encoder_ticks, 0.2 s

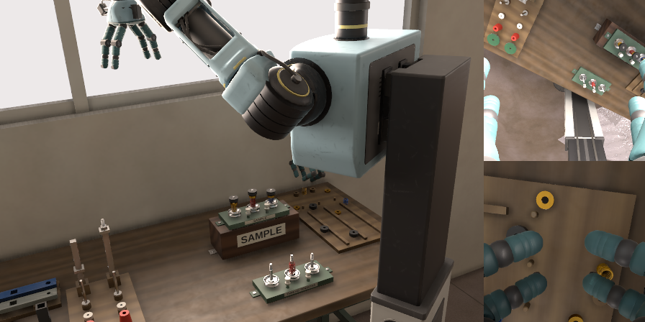R joints 19 68 -49 73 100 -52 8, 408 -441 93, 13 33 -94, 92 -38 -1, 26, tips 19 -22 109, 19 21 109, -19 22 109, -19 -21 109. L joints 131 5 -128 43 -40 101 -62, 559 115 606, 0 0 -100, 0 -100 0, 112, tips 19 66 131, 19 -66 131, -19 -66 131, -19 66 131. Torso joints 833. Base. Camera -323 847 777, 57 -73 -37, -80 -59 -5
2259,2824,1489,2877,3191,1454,2140,26,19,-22,109,19,21,109,-19,22,109,-19,-21,109,3541,2110,586,2540,1595,3197,1345,112,19,66,131,19,-66,131,-19,-66,131,-19,66,131,833,0,0,2048

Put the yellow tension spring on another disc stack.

2329,2719,1497,2676,3172,1452,2184,27,19,-21,109,19,21,110,-19,22,109,-19,-22,109,3541,2110,586,2540,1595,3197,1345,112,19,66,131,19,-66,131,-19,-66,131,-19,66,131,833,0,0,2048
